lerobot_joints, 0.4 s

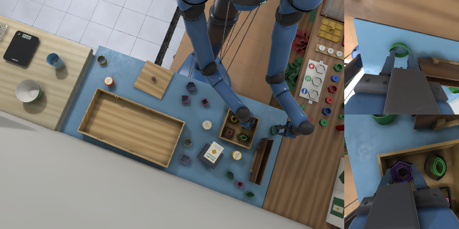R joints -39 29 67 17 -71 -36, 523 224 49, 15 48 -86, 96 -29 0, 51. L joints 23 29 79 0 -109 51, 560 418 87, 0 0 -100, 96 -27 0, 35. Torso joints 731. Base. Camera 692 -267 1371, -15 -1 -99, -6 100 0
{"right_j1.pos": -39.1, "right_j2.pos": 28.8, "right_j3.pos": 67.2, "right_j4.pos": 17.2, "right_j5.pos": -70.9, "right_j6.pos": -35.9, "right_grip.pos": 54, "left_j1.pos": 23.0, "left_j2.pos": 29.1, "left_j3.pos": 79.3, "left_j4.pos": 0.1, "left_j5.pos": -108.6, "left_j6.pos": 51.4, "left_grip.pos": 37, "t1.pos": 731.0, "forward.pos": 0.0, "left.pos": 0.0, "turn_left.pos": 0.0}

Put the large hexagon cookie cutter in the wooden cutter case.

{"right_j1.pos": -39.1, "right_j2.pos": 28.8, "right_j3.pos": 65.1, "right_j4.pos": 17.4, "right_j5.pos": -68.8, "right_j6.pos": -36.6, "right_grip.pos": 44, "left_j1.pos": 23.0, "left_j2.pos": 29.1, "left_j3.pos": 79.2, "left_j4.pos": 0.1, "left_j5.pos": -108.6, "left_j6.pos": 51.4, "left_grip.pos": 37, "t1.pos": 731.0, "forward.pos": 0.0, "left.pos": 0.0, "turn_left.pos": 0.0}
